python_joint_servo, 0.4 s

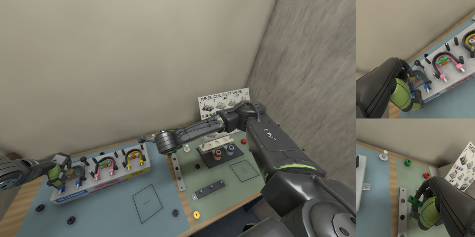R joints 88 34 -102 118 49 -98 120, 456 -139 959, 0 -1 -100, 84 -55 0, 3, tips 17 33 106, 19 59 108, 7 45 64, -10 42 58, -22 41 52. L joints 66 68 -66 123 53 -73 56, 470 270 1012, 1 -1 -100, -100 0 -1, 21, tips 17 -22 106, 17 -72 108, 7 -44 74, -10 -40 66, -21 -39 59. Torso joints 473. Base. Camera 104 -31 1455, 73 -30 -61, -37 -93 0
right.servo_j([1.528, 0.585, -1.788, 2.058, 0.860, -1.704, 2.089])
right.gripper.move(0.003)
right.move_thumb(0.017, 0.033, 0.106)
right.move_index(0.019, 0.059, 0.108)
right.move_middle(0.007, 0.045, 0.064)
right.move_ring(-0.010, 0.042, 0.058)
right.move_little(-0.022, 0.041, 0.052)
left.servo_j([1.149, 1.179, -1.159, 2.139, 0.920, -1.274, 0.972])
left.gripper.move(0.021)
left.move_thumb(0.017, -0.022, 0.106)
left.move_index(0.017, -0.072, 0.108)
left.move_middle(0.007, -0.044, 0.074)
left.move_ring(-0.010, -0.040, 0.066)
left.move_little(-0.021, -0.039, 0.059)
torso.move(0.473)
base.move(0.000, 0.000, 0.000)

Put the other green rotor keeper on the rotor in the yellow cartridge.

right.servo_j([1.561, 0.329, -1.760, 1.786, 0.867, -1.498, 1.784])
right.gripper.move(0.000)
right.move_thumb(0.017, 0.036, 0.105)
right.move_index(0.018, 0.055, 0.107)
right.move_ring(-0.011, 0.042, 0.057)
right.move_little(-0.021, 0.040, 0.053)
left.servo_j([1.153, 1.180, -1.157, 2.141, 0.926, -1.278, 0.971])
left.move_thumb(0.017, -0.022, 0.107)
left.move_index(0.016, -0.072, 0.108)
left.move_ring(-0.010, -0.040, 0.065)
torso.move(0.471)
